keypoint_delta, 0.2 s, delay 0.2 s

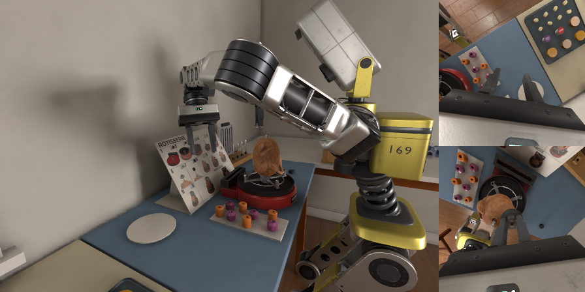R 164 122 872, 0 100 0, -17 0 99, 20. L -49 145 553, 13 93 -35, -95 2 -30, 48. Base. Camera 435, -1 24 97, 100 3 0

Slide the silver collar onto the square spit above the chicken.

R501498445500499521499499480 L481502483505496491503499498 B500500500
